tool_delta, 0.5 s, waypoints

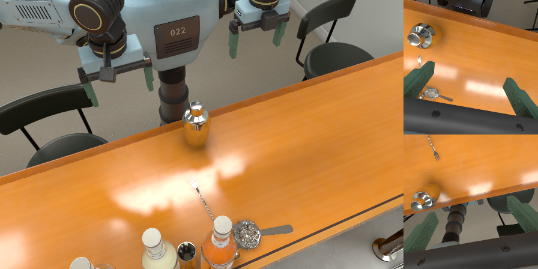R -167 516 472, 0 100 0, -93 0 -38, 110. L 135 518 626, 0 100 0, 93 0 38, 110. Camera 1841, 1 82 57, 100 -1 0

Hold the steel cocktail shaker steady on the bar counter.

R495474513502504491460 L496491524511508487500
